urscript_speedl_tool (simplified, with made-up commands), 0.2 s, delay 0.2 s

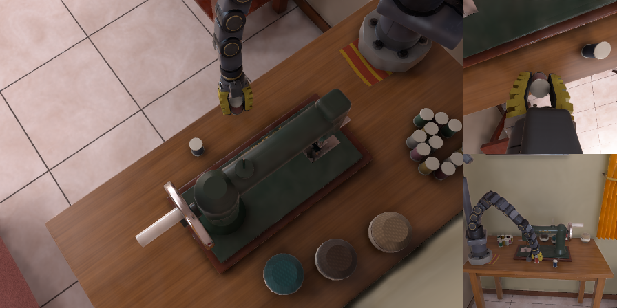R -22 890 404, 7 94 -33, -98 0 -21, 26. Camera 941, -4 95 31, 100 4 0

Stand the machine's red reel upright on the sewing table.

speedl(in_tool([-0.015, -0.002, 0.049, 0.00, 0.00, 0.00]), a=5)
rq_move(197)
